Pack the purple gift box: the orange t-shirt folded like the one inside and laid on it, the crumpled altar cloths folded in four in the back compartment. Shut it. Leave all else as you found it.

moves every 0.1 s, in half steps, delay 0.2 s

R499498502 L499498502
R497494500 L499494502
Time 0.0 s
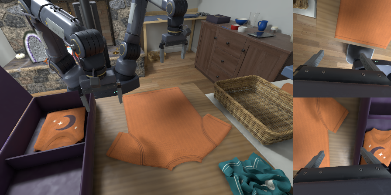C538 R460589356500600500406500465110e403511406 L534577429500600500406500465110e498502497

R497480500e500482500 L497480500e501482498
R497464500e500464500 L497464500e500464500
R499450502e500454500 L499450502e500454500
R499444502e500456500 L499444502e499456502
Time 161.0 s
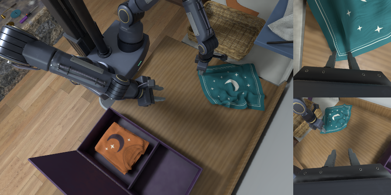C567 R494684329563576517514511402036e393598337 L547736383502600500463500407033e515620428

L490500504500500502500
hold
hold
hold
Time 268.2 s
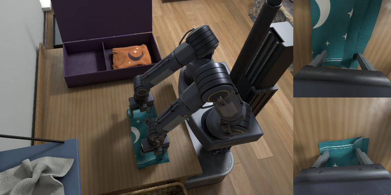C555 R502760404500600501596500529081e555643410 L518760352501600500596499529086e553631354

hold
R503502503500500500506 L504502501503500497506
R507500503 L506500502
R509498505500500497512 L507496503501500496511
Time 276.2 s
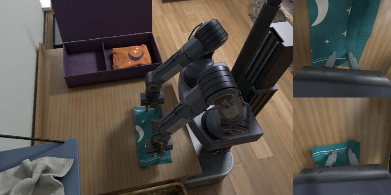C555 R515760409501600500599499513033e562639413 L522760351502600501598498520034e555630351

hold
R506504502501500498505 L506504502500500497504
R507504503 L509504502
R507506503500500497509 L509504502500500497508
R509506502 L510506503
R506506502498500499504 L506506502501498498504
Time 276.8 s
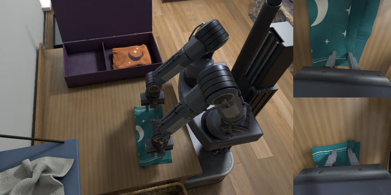C555 R516760409502600501599498513042e562639413 L523760351503600500598497520042e555630351

R509504502 L507504503
L506504502
R506506502501500498500
L506506502
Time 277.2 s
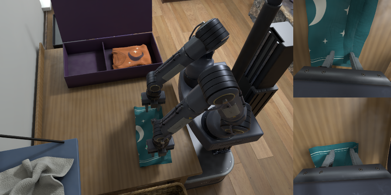C555 R517760409502600500599498513046e563638413 L524760351502600501598498521046e556630351

hold
hold
R504506501500500497504 L506506502500500497504
R506504502 L509506502
R509504502500500497508 L510504503498502499508
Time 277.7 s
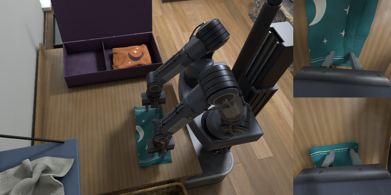C555 R517760409501600500599499513046e563638413 L524760351502600501598498521046e556630351

R509506502 L510506503
R510506503498500499512 L510504503500500500512
R506504502 L512504502
R506504502
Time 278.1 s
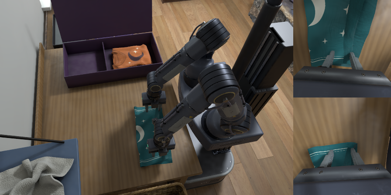C555 R518760410502600500599498513057e563638413 L525760351501600500598499520046e556630352

L509506502500500497500
R506506502
hold
hold
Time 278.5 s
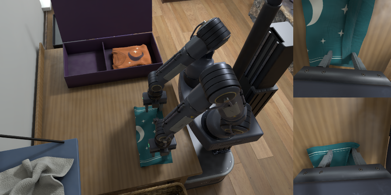C555 R518760410501600500599499513058e563638413 L526760351501600500598499520058e556629352

R506504502500500497504 L504506501501500498504
hold
R506506502501500498508 L504504501500500500504
R507506503 L506504502
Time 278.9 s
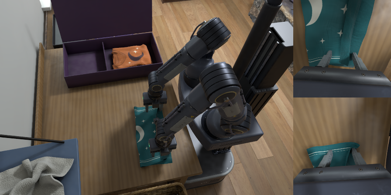C555 R518760410501600500599499513058e564638413 L526760351501600500598499520062e557629352

R510504503501500498512 L507504503501500498504
L509504502
R506504502 L509506502
hold
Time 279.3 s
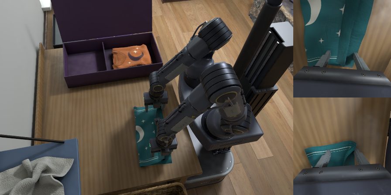C555 R519760410501600500599499513070e565638413 L526760352500600500598500520069e557629352

R506506502 L509504502
hold
L506504502
hold
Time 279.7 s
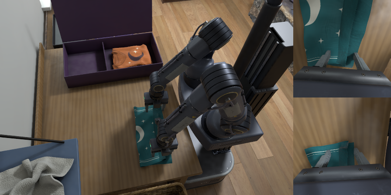C555 R519760410500600500599500513070e565638413 L527760352500600500598500520069e557629352

hold
R506496502500500497497 L506498502501498498497
R506488502500502497500 L506492502501498498505
R502480501500504497500 L504486501
R502478501500504497496 L502480501498498499490
R502478501 L500480503497498500496
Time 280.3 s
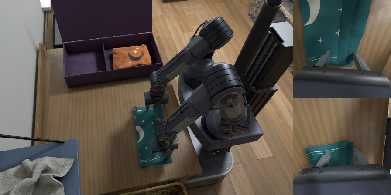C555 R520758410501600500599499511067e567637414 L528758352501600501598499521066e559628351

R502480501500502500496 L502480501500498500500
R502486504 L503480500
R501490508499502502495 L503480497500498500494
R502494520500502500500 L504482495
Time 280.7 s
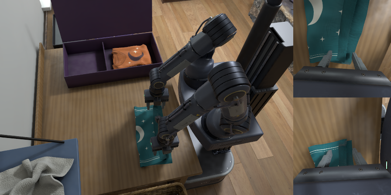C555 R520754410502600500600498510061e569635416 L528754351501600501597499522062e564626351

R503496528500502500495 L506484492500500500489
R503498531 L506486489
R503498528 L506488489
R502500520 L505492494
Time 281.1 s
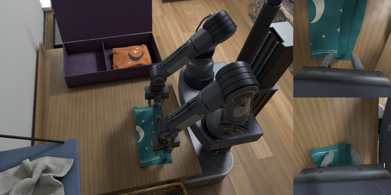C555 R520753415502600500600498509051e568633419 L528751350501600501597499523051e568625350

R502504507 L503498497
R503510503 L503500497
R503514503
R503518503
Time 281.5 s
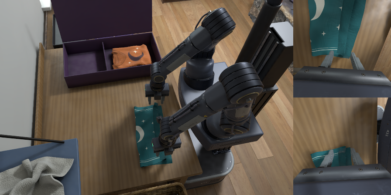C555 R521754417502600500600498508051e567633419 L529750348501600501597499523051e569625349

R502520501
R502518501 L502498501
R502514501
R502508501
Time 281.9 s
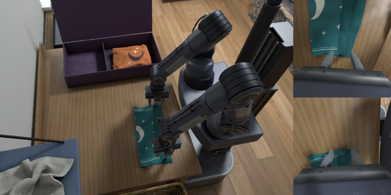C555 R521758417502600500600498508051e564634418 L529750348501600501597499523051e569624349

L502500501
R502500501
hold
hold
hold
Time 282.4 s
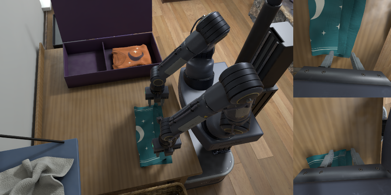C555 R521759417502600500600498508051e563635417 L529750348501600501597499523051e569625349

R502500501500500500492
R504500501500500500485
hold
R506498502499498502478
hold
R504498501499500502490 L502498501
R504500501
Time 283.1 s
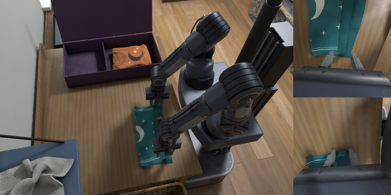C555 R522759417501600500600499509029e563634418 L529750348501600501597499523051e569625349

R506500502502500501493
hold
R503500503499500502494
R503500503499500502500
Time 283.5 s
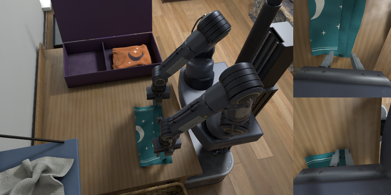C555 R522759417501600500600499509015e564634418 L529750348501600501597499523051e569625349

R505498504500500500495
R506498502
hold
hold
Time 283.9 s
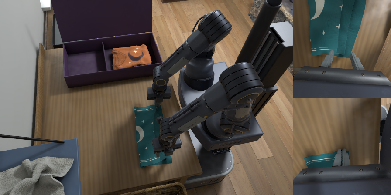C555 R523759417500600500600500509002e565634418 L529750348501600501597499523051e569625349

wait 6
R502492501
R502484501
R503476500
R501474498
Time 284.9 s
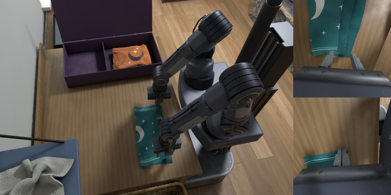C555 R523758417500600500600500509002e566633419 L529750348501600501597499523051e569625349

R500472497
R497470497
R497470497
R497470495
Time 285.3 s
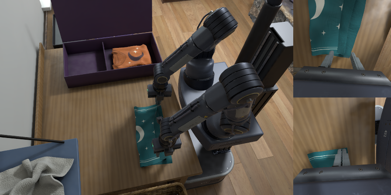C555 R523752416500600500600500509002e571631421 L529750348501600501597499523051e569625349

R492470494
R491472492
R489476494
R488478493
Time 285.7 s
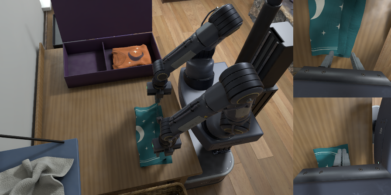C555 R522746415500600500600500509002e574630423 L529750348501600501597499523051e569625349

R489480494
R492484494
R497490497
hold
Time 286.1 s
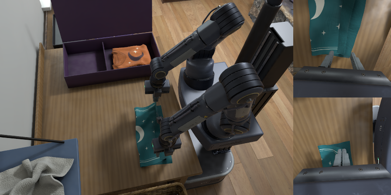C555 R519742413500600500600500509002e575630424 L529750348501600501597499523051e569625349

hold
hold
R503504503499500504500 L497494507500500500495
R507506503497500507500 L492490514502500501489
R511508506497500510500 L487488520
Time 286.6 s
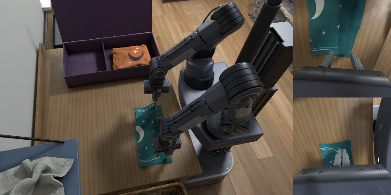C555 R519741413500600500600500509002e576630424 L529750348501600501597499523051e569624349

R511510506496500512500e520498503 L485488522502500501486
R512512504494500513500 L483488525502500501500
R513512506494500513500 L483486527503500503492
R513512506494500513500 L483488530
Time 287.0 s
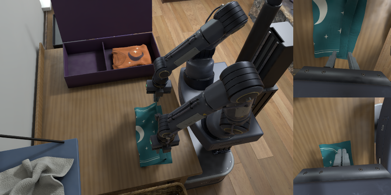C555 R520744414492600497599508509002e579629425 L526748352500600502597499523033e569624350

R513514506495500516500 L481488531504500501492
R513518506493500518500 L479492532504500501500
R513518506495500516500 L482494535503500503493
R512518504493498515500 L484496536503500503500
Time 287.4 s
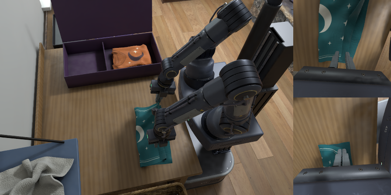C555 R523747415482598493598519508002e582628428 L522746358499600504597500523017e568624351

R511516506493498515500 L484496533504500501500
R511518506493498515500 L484498533504500501500
R511518506495498516500 L485500534506500502497
R509520508496500515500 L487504533506500502500
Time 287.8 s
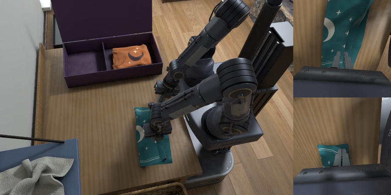C555 R525751415471595489595530508002e576625432 L518745365498600507597500523010e566625353

R508516506496500515500 L488504531504500501495
R506514502494498513500e419506512 L489506530504500501500
R507512501494498513500e432512499 L490506528504500501500
R504512501494498511500e453516485 L492506522504500501500
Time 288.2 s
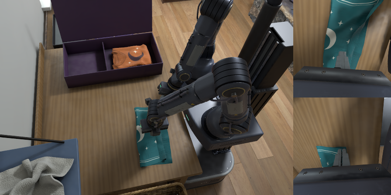C555 R527755416461591486591540508002e560625435 L515746371498599510597500523000e562626355

R506510499495498509500e472516477 L495504519
R506506499 L497502510502500501500
hold
L502500501
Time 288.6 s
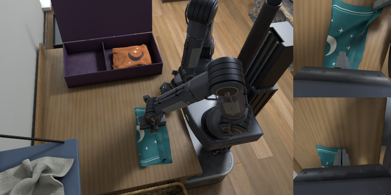C555 R528757416455588482588547508002e553628432 L513747376497599513597500522000e560627356

hold
L503500503500502500510
L508498512500504500508
L515498523500506497516
L518498532498508496500e500496526
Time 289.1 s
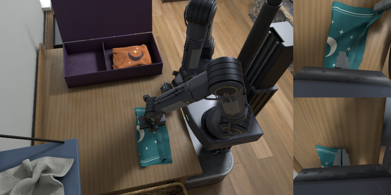C555 R528757416455587482588547508002e553628432 L513748376497599513598500522000e560627356

L521500535497508495517e497498529
L524500537497510495500
L522502536497512495532
L522502533497512495500
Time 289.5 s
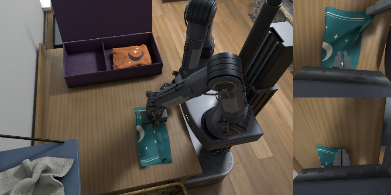C555 R528757416455587482588547508002e553628432 L517748383501599512599497517014e560626361

L517502529496512492510
L516504525498510493500
L512508520498508496500
L510514513
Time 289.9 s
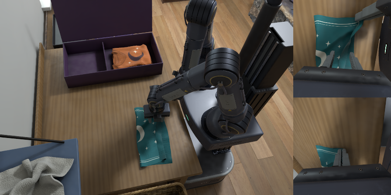C555 R528757416455587482588547508002e553628432 L521748389507599509599493508046e558626365

L507520511498502499500
L505526509
L504528508
L503528505
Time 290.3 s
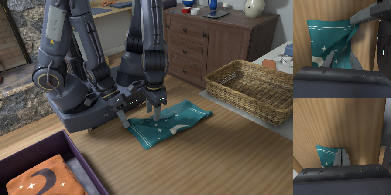C533 R464634406535587466457547577002e440505422 L489629411490599505455491589046e497505450

L496522502
L497512504
L499504503
hold
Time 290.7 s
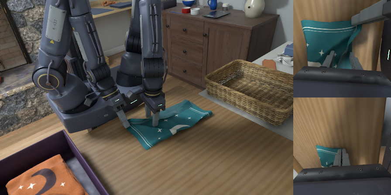C533 R464634406535587466457547577002e440505422 L488634411490599505455491589046e497507446

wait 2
L497500504500500500496
L494500505500500500491
L492500506
L494500505500500500490
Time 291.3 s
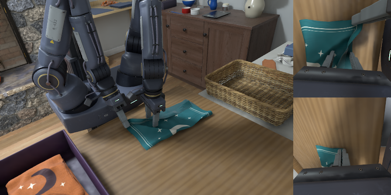C533 R464634406535587466457547577002e440505422 L488634411490599505455491589046e497507446

L497500506
L497500506500500500496
L497500506
L497500506500500500495
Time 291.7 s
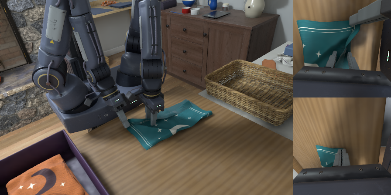C533 R464634406535587466457547577002e440505422 L487635412490599505455491589028e497507446

hold
L500498504498500501495
hold
L500500504
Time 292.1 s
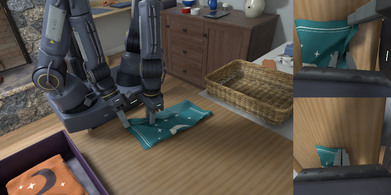C533 R464634406535587466457547577002e440505422 L487635413490599505455491589018e497507446

L502500504499498498500
L505500506
L508500507499496498500
L512500510499494498497
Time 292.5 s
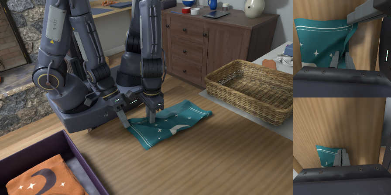C533 R464634406535587466457547577002e440505422 L487635414490599504454492589018e497507447

L514500511498494496500
L517500511498496496500
L518498513499496498500
L518498513499494498500
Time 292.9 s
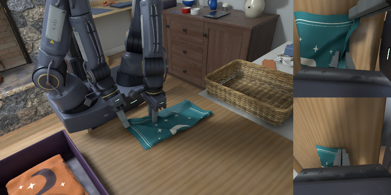C533 R464634406535587466457547577002e440505422 L490635416491600502451494587018e498506448

L518500513
L517500511499496498500
L517498511
L515498512
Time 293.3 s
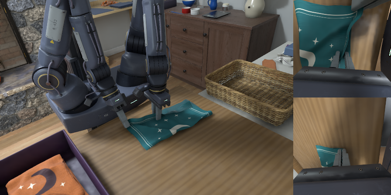C533 R464634406535587466457547577002e440505422 L494635418492600502448494585015e500505450

L515500512
L515500512
L518498513
L518498513
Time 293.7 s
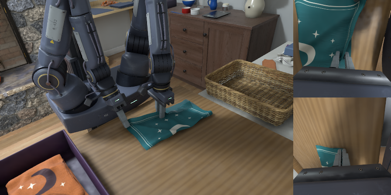C533 R464634406535587466457547577002e440505422 L498635420492600501447495585015e502505452

L518498513
L518500513
L518500513
L515498512
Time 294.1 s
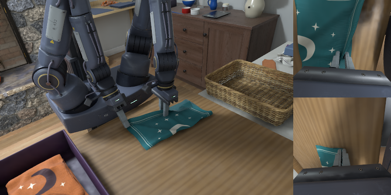C533 R464634406535587466457547577002e440505422 L502635423492600501448495585015e505505454

L509498509
hold
hold
hold
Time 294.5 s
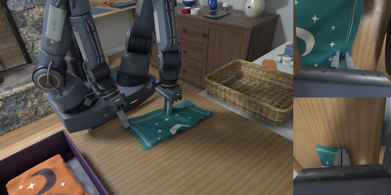C533 R465634406535587466457547577002e440505422 L505635425492600501448495585015e506505456

hold
hold
L507498505e497498499
L514498511e502498504
L518500513e506500508
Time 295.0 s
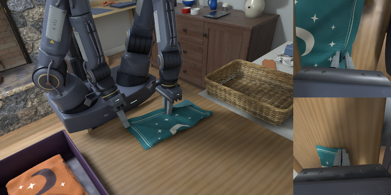C533 R464634406535587466457547577002e440505422 L505635425492600501447495585015e506505455

L516500514e510500511
L519498515e510500511
L518498513e511500508
L518500513e511500508
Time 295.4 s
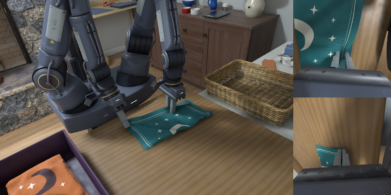C533 R465634406535587466457547577002e440505422 L509635428492600501448495585015e508505457

L516500514e510500511
L516498514501500497500e510500511
L518498513e509500509
L518498513e509500509
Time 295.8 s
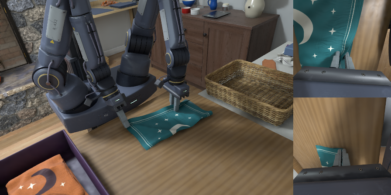C533 R465634406535587466457547577002e440505422 L513635430493600501448495585015e510505460

L518500513e510502511
L516500514e510502511
L515498512e507500510
L518498513
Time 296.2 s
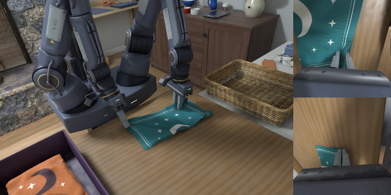C533 R465634406535588466457547577002e440505422 L517635433493600502447495585015e512505462

L517498511
L518500513
L517498511
L517498511
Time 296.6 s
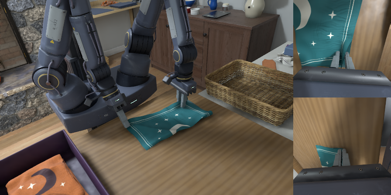C533 R465634406535587466457547577002e440505422 L521635436493600502448495585015e514505464

L515498512
L509500509
hold
hold
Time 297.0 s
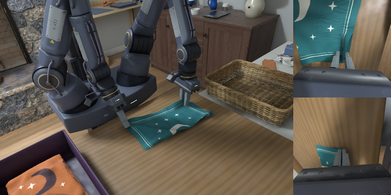C533 R465634406534587466457547577002e440505422 L525635438493600502447495585015e516505466

hold
L498498501
L498498501500500500493
L496498502
L497498504500500500485
L497498504
L497500504
